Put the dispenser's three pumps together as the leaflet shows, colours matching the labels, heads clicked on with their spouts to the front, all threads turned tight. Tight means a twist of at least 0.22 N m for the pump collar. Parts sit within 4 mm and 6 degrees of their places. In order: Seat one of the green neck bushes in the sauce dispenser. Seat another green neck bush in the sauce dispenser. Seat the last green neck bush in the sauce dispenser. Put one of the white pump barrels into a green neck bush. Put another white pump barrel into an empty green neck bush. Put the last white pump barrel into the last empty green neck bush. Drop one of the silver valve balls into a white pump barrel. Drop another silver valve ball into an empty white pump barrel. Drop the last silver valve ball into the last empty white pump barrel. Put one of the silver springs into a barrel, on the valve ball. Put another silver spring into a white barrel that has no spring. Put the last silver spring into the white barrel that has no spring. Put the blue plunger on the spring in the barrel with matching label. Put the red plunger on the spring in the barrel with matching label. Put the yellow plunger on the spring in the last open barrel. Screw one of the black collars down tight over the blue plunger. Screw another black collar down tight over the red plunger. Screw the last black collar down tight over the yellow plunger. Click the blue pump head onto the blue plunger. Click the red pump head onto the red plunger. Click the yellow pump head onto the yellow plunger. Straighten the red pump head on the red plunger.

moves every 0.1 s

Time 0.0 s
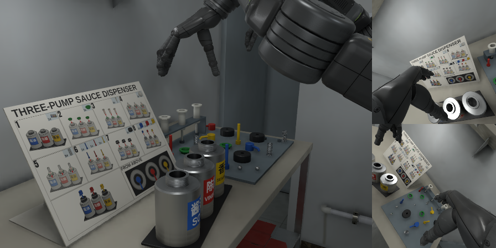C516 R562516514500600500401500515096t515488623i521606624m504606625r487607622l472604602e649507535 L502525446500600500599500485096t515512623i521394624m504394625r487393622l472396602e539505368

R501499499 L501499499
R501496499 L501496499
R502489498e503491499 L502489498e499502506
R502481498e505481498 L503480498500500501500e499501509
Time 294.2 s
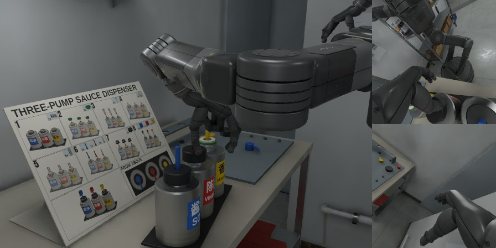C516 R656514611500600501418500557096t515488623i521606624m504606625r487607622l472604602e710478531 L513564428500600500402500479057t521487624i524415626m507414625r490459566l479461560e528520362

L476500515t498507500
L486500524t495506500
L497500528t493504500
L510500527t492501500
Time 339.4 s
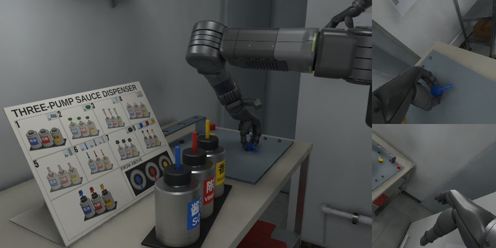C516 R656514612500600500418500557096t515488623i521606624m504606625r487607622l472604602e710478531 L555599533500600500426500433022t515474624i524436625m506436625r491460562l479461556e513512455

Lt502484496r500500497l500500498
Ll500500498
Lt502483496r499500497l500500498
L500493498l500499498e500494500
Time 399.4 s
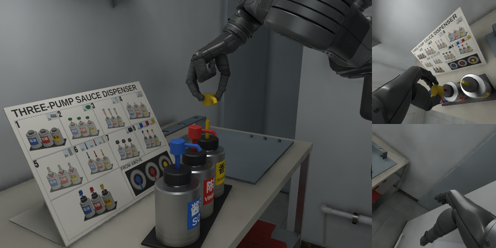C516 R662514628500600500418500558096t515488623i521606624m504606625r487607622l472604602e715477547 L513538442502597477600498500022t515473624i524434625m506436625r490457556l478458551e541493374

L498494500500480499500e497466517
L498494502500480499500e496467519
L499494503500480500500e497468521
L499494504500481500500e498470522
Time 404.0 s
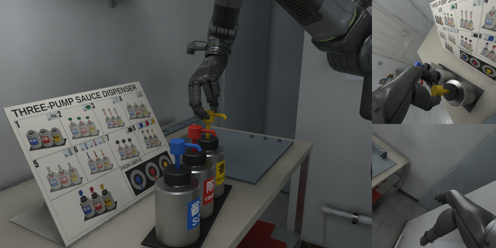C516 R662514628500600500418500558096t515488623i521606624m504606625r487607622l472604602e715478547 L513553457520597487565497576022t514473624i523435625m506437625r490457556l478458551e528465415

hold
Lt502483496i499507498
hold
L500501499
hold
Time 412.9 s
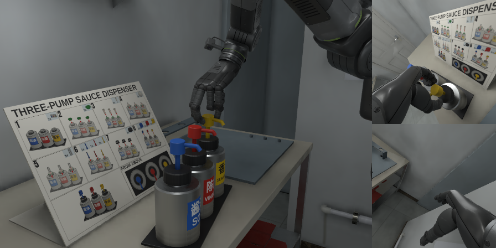C516 R662514628500600500418500558096t515488623i521606624m504606625r487607622l472604602e715478547 L514555457500600501575499567042t515482624i524425625m506425625r490460566l479461559e532465408

Lt500495500i500504500m500504500
Lt500495500i500504500m500504500
Lt500496500i500504500m500504500
Lt500496500i500504500m500504500
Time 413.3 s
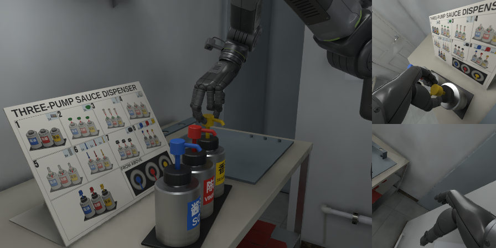C516 R662514628500600500418500558096t515488623i521606624m504606625r487607622l472604602e715478547 L514555457500600501575499567031t515476625i524430625m506430625r490460566l479461559e531465408

Lt500496500i500504500m500504500
Lt500495500i500504500m500504500
Lt500495500i500504500m500504500
Lt500500499i500501500m500504500
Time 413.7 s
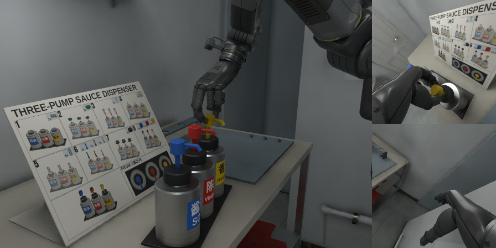C516 R662514628500600500418500558096t515488623i521606624m504606625r487607622l472604602e715478547 L514555457500600501575499567025t515473625i524433625m506433625r490460566l479461559e531465408

Lt500494498i500501499m500502499
Lt501487496i499504499m500504498r500500497l500500498
Lt502481495i499507498m500506497l501500497
Lr500500497
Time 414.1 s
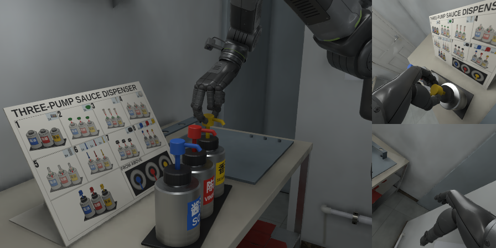C516 R662514628500600500418500558096t515488623i521606624m504606625r487607622l472604602e715478547 L514555457500600501575499567023t516471624i524433625m506433625r490460563l479461557e531465408

Lt501485496i499508498m500508497r500500497l501499497
Lr500500497
Lr500500497l500500498
Lm499508497r500500497l500500498
hold
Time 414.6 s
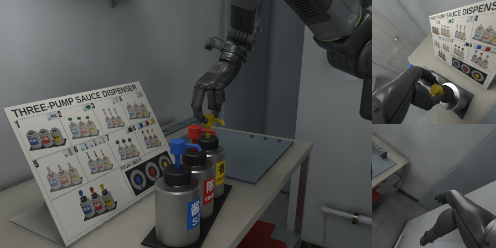C516 R662514628500600500418500558096t515488623i521606624m504606625r487607622l472604602e715478547 L514555457500600501575499567022t515471624i524433625m507434625r491460559l479460554e531465408

L500499500500499500500r500499498l500499498
L500499500499494500500
L501499500498489500500
L501499501497484499500r499499499l500499499e493501517
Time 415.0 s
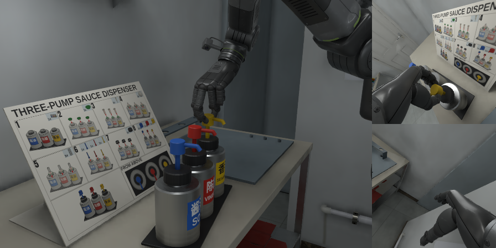C516 R662514628500600500418500558096t515488623i521606624m504606625r487607622l472604602e715477547 L514555457500600500569500572022t515471624i524433625m506434625r491459558l479460552e530465410

L500499501497483499500
L500499501498484500500
L500499501498487500500r500499499l500499499
L501499500499492500500
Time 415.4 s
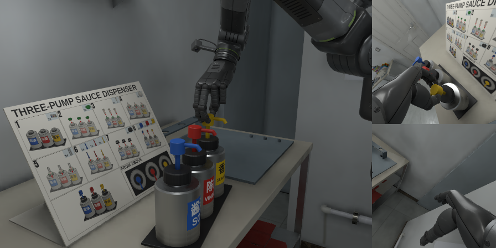C516 R662514628500600500418500558096t515488623i521606624m504606625r487607622l472604602e715478547 L514555458501600496552503585022t515471624i524433625m506434625r490458557l478458551e528466416

hold
L501499499
hold
hold
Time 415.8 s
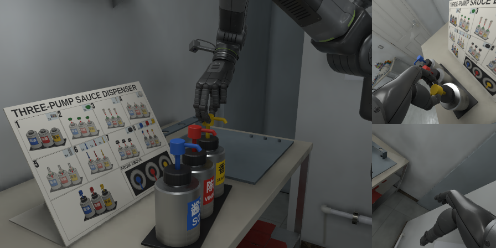C516 R662514628500600500418500558096t515488623i521606624m504606625r487607622l472604602e715478547 L514555458501600496550503587022t515471624i524433625m506434625r490458556l478458551e527466416

Lt500492498i499504499m500504499
Lt500501500i500501500m500501500
Li500499500m500499500
Lt500501500i500498500m500498500
Lt500501500i500497500m500497500
Lt500502500i500497500m500497500
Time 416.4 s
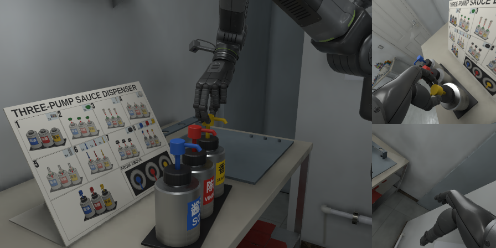C516 R662514628500600500418500558096t515488623i521606624m504606625r487607622l472604602e715478547 L514555458501600496550503587027t515473624i524431625m506431625r490458556l478458551e527466416

Lt500509500i500492500m500492500r500500503l501502502
Lt500509500r500501504l500501503
Lr500503505l501502506
Lt500504500m500498500r500501506l500501504
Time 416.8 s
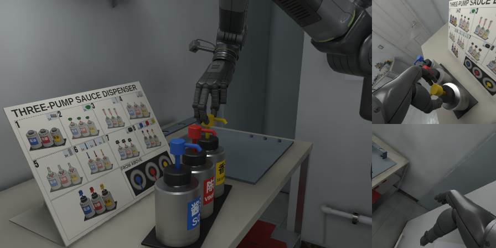C516 R662514628500600500418500558096t515488623i521606624m504606625r487607622l472604602e715478547 L514555458501600496550503587043t515482624i524423625m506424625r490459560l478459554e527466416

hold
Lr500499503l500500502
Lr500500502
hold
Ll500500501
Lr500500501
hold
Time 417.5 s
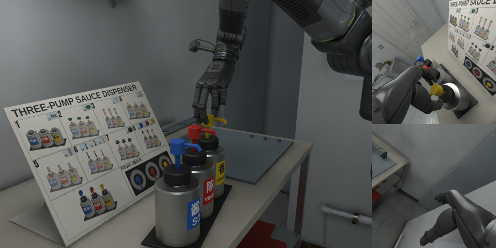C516 R662514628500600500418500558096t515488623i521606624m504606625r487607622l472604602e715478547 L514555458501600496550503587046t515484624i524423625m506423625r490460565l478460558e527466416

Ll501500501
L501499498502500501500
L501499498504500501500l501501501
L501499498504500501500
hold
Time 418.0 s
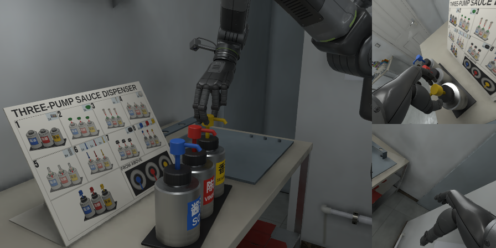C516 R662514628500600500418500558096t515488623i521606624m504606625r487607622l472604602e715478547 L514555457500600500550500587046t515484624i524423625m506423625r490460566l479461560e528466414

hold
hold
Lt500497500i500502500m500503500
Lt500495500i500504500m500505500
Li500504500
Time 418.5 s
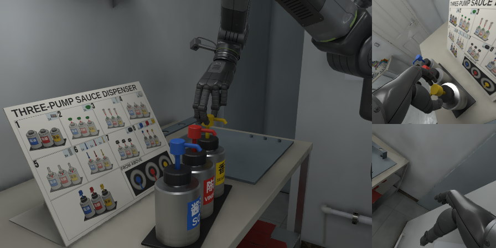C516 R662514628500600500418500558096t515488623i521606624m504606625r487607622l472604602e715478547 L514555457500600500550499587041t515482624i524425625m506426625r490460566l479461560e528465414

Lt500496500i500504500m500505500
Lt500496500i500504500m500505500
Li500504500m500505500
Lt500496500i500504500m500505500
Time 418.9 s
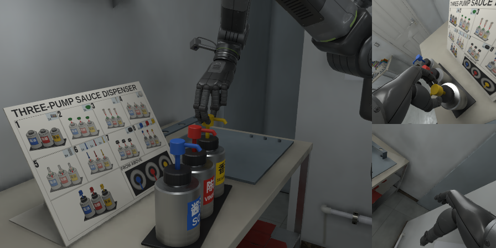C516 R662514628500600500418500558096t515488623i521606624m504606625r487607622l472604602e715478547 L514555457500600500550500587032t515477624i524429625m506431625r490460566l479461560e528465414

Lt500496500i500504500m500505500
Lt500496500i500504500m500505500
Lt500501500i500504500m501500500
Li500504500
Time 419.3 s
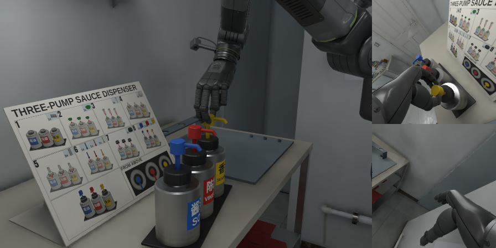C516 R662514628500600500418500558096t515488623i521606624m504606625r487607622l472604602e715478547 L514555457500600500550500587025t515475625i524434625m506435626r490460566l479461560e528465414

Lt500495499i500501500m500503499
Lt501487497i499502499m499506498r500500497l500500498
hold
Lt501488498i499504499m500506498r500500497l501500497
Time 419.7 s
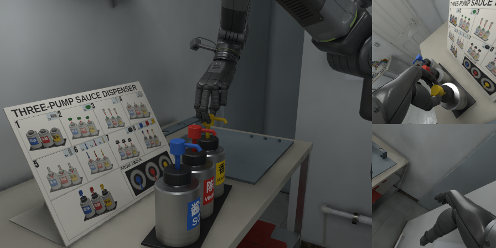C516 R662514628500600500418500558096t515488623i521606624m504606625r487607622l472604602e715478547 L514555457500600500550500587023t516473624i523434625m506436625r490460564l479461558e528465414

Lt500488498i500506499r500500497l501499497
Lt500488497r500500497
Li499506498m500507497r500500497l500500498
Lr500500497l500500498
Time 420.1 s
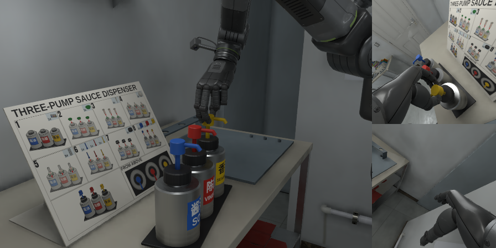C516 R662514628500600500418500558096t515488623i521606624m504606625r487607622l472604602e715478547 L514555457500600500550499587023t515473624i524435625m506436625r490460561l479460555e529465414

Lt500487497l500500498
Lr500499497l500499498
L500499500499499500500t501486496m499507497l500499498
L500499500498496499500
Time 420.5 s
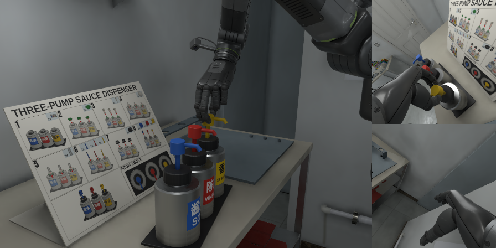C516 R662514628500600500418500558096t515488623i521606624m504606625r487607622l472604602e715478547 L514555457500600500549500587023t515473624i523435625m506436625r491459558l479460552e528466414

L500499501498495499500t501485496i499506498m500508497r499499499l500499499
L501499501498495499500r499499499l500499499
L501499501498496499500i499507498
Lr500499499
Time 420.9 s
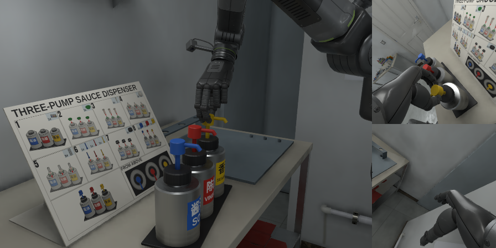C516 R662514628500600500418500558096t515488623i521606624m504606625r487607622l472604602e715478547 L514555458502600497543502590023t515473624i523435625m507436625r490458557l478458551e527466417

Lt501485496
Lt501484496m499509497r500499499
hold
Lt500488497i500506499m500507498
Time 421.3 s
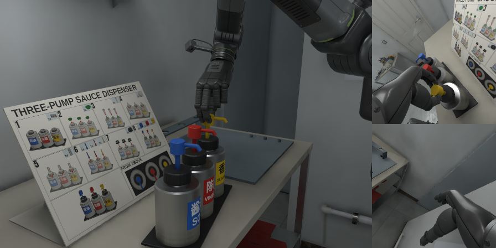C516 R662514628500600500418500558096t515488623i521606624m504606625r487607622l472604602e715478547 L514555458502600497543502590022t515473624i523435625m506436625r490457556l478458551e527466417

Lt500496499i500502500m500502499
Lt500501500i500499500m501499500
Lt500501500m500499500
Lt500502500i500498500m500498500
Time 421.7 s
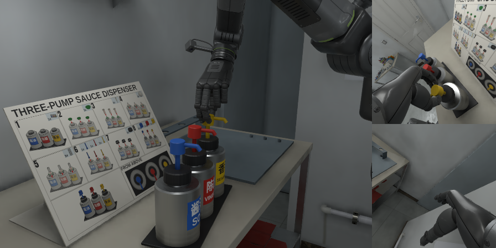C516 R662514628500600500418500558096t515488623i521606624m504606625r487607622l472604602e715478547 L514555458502600497543502590026t515475624i524433625m507434626r490457556l478458551e527466417

Lt500502500i500497500m500498500
Lt500506500i500494500m500492500r500501502l500501501
Lt500508500i500491500m500489500r500501504
Ll501502505
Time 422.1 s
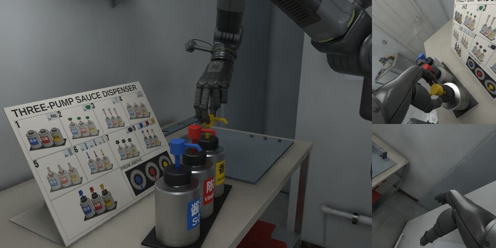C516 R662514628500600500418500558096t515488623i521606624m504606625r487607622l472604602e715478547 L514555458502600497543502590041t515481624i524426625m507425626r490458558l478459552e527466417

Lr500501506l501501504
Ll501502504
Lr500500503l500500504
Lr500500502l500500504
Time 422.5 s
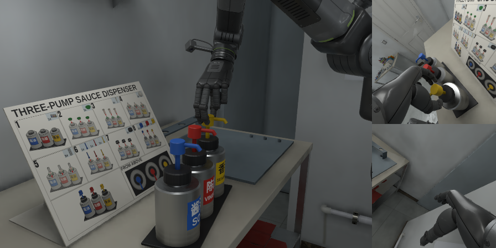C516 R662514628500600500418500558096t515488623i521606624m504606625r487607622l472604602e715478547 L514555458502600497543502590046t515484624i524423625m507422626r490459563l479461558e527466417

Lr500500502l500500502
Ll500500501
Lr500500502
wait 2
L501489500t500506500i500494500m500495500
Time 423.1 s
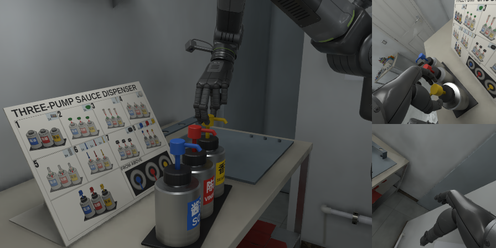C516 R662514628500600500418500558096t515488623i521606624m504606625r487607622l472604602e715478547 L514555458502600497543502590046t515484624i524423625m507422626r490459566l478461559e527466417

L502478501t500511500i500489500m500489500r500501500
L507471504t500511500i500489500m500489500
L514471508
L522475515
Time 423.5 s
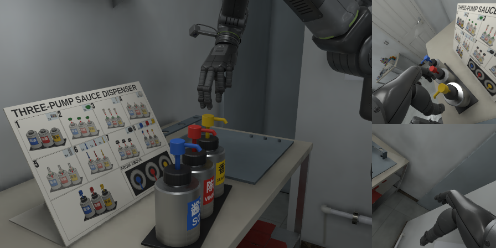C516 R662514628500600500418500558096t515488623i521606624m504606625r487607622l472604602e715478547 L517544460502600497543502590069t515495624i524411625m507411626r490460566l478461559e531462416

L529479521
L533481525
L533483525
L528486521
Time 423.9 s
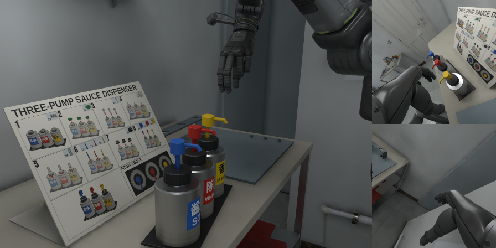C516 R662514628500600500418500558096t515488623i521606624m504606625r487607622l472604602e715478547 L530536470502600496543503590069t515495624i524411625m507411626r490460566l478461559e535455425

L520490514
L510495506
L504498501
L500499499
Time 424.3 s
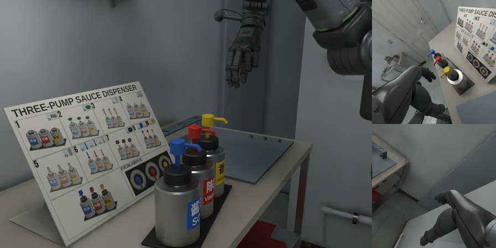C516 R662514628500600500418500558096t515488623i521606624m504606625r487607622l472604602e715478547 L534535473502600497543502590069t515495624i524411625m507411626r490460566l478461559e537452429

hold
hold
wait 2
L500499499500501499500
L500499499500502498500
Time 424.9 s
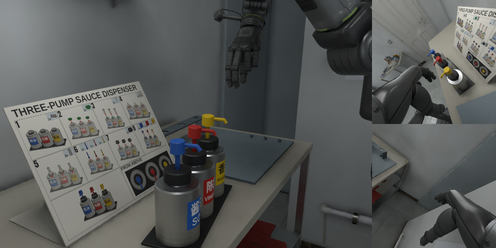C516 R662514628500600500418500558096t515488623i521606624m504606625r487607622l472604602e715478547 L534534473503600497543502590069t515495624i524411625m507411626r490460566l478461559e537452429

L499498498501503497500e500500494
L499497497501504495500e501499491
L499497497502506493500e502499489
L498497496502508492500e502500487
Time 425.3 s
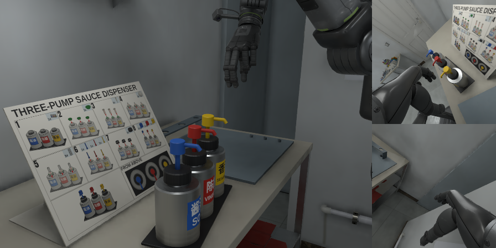C516 R662514628500600500418500558096t515488623i521606624m504606625r487607622l472604602e715477547 L534534472509600498548498587069t515495624i524411625m507411626r490460566l478461559e537452426

L498496496502509491500e503501484
L497495495503511490500e504502482
L497495495503512489500e504502480
L497494494504514489500e504502478
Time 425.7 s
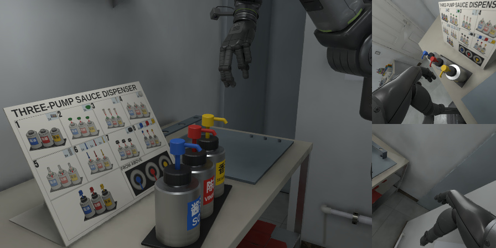C516 R662514628500600500418500558096t515488623i521606624m504606625r487607622l472604602e715478547 L533532471523597499560487579069t515495624i524411625m507411626r490460566l478461559e538453419

L498494493505516488500e505504477
L497493492506518487500e505505475
L497494492506520487500e505507474
L497494492507521487500e505508474
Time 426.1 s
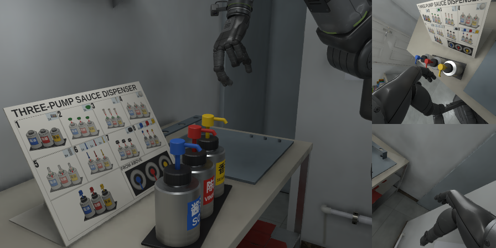C516 R662514628500600500418500558096t515488623i521606624m504606625r487607622l472604602e715478547 L532530468540592499573469561069t515495624i524411625m507411626r490460566l478461559e540455409

L497494491508523488500e505510473
L496494490510525488500e505512471
L496495489511527489500e505514471
L496496489511528490500e505516473
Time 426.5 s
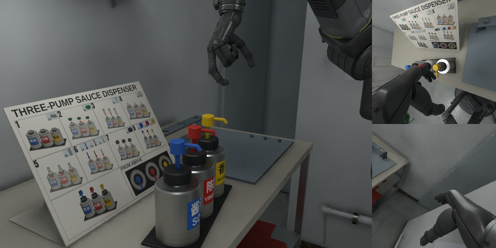C516 R662514628500600500418500558096t515488623i521606624m504606625r487607622l472604602e715477547 L531528464554584495582450528069t515495624i524411625m507411626r490460566l478461559e542460397

L496496489511529492500e505518474
L495497489512530493500e504520475
L495498489513531494500e504521475
L494500489514531496500e503522477
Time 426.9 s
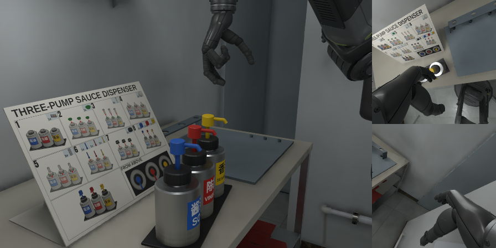C516 R662514628500600500418500558096t515488623i521606624m504606625r487607622l472604602e715478547 L529526459559580485578440485069t515495624i524411625m507411626r490460566l478461559e544468387

L494501490514531498500e503523478
L493502491514531500500e502524481
L493504492514531501500e501525483
L492505493515531503500e501525484
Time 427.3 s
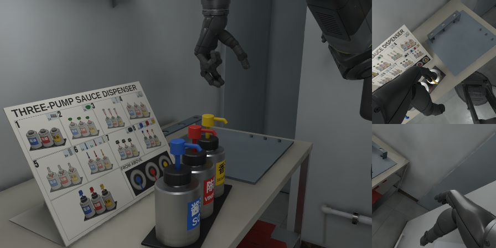C516 R662514628500600500418500558096t515488623i521606624m504606625r487607622l472604602e715478547 L526528455551583477561446442069t515495624i524411625m507411626r490460566l478461559e545478379

L492506495515530504500e501525486
L492506496514529506500e500525488
L492506498514527507500e500524490
L492506500514526507500
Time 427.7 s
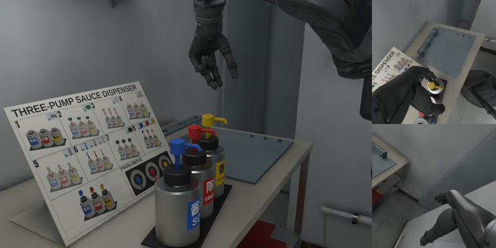C516 R662514628500600500418500558096t515488623i521606624m504606625r487607622l472604602e715477547 L522531453536591477534465413069t515495624i524411625m507411626r490460566l478461559e545488373

L492507501513524508500
L492507502512523509500
L493506503511521509500
L493505504510518508500
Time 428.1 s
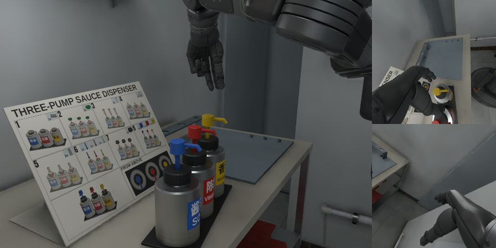C516 R662514628500600500418500558096t515488623i521606624m504606625r487607622l472604602e715478547 L518534454519597485507483402069t515495624i524411625m507411626r490460566l478461559e544497371

L494504504509516508500
L495504504508515508500
L496503504508513507500
L496503504506510506500
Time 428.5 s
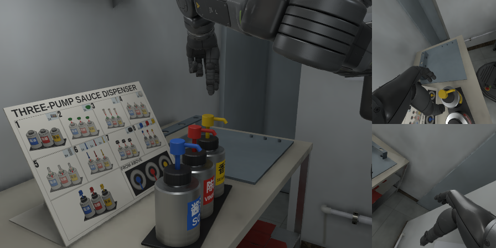C516 R662514628500600500418500558096t515488623i521606624m504606625r487607622l472604602e715478547 L515536456507600493489494401069t515495624i524411625m507411626r490460566l478461559e544503370

L497502503505508504500
L498501503504506503500
L499500502502504502500
hold
